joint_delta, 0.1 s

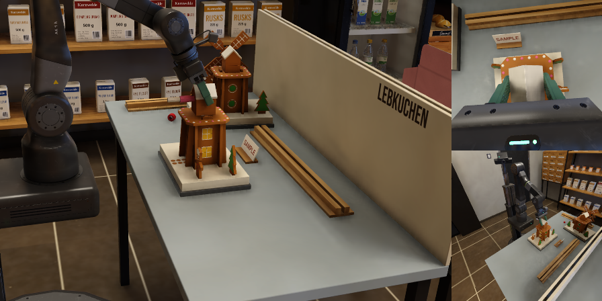R joints -4 9 109 -4 36 8, 478 -43 227, 44 -1 -90, -2 -100 0, 57. Torso joints 426. Base. Camera -9 -1570 775, 31 86 -40, 95 -32 4

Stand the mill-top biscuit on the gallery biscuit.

R502507505504489491520 B500500500
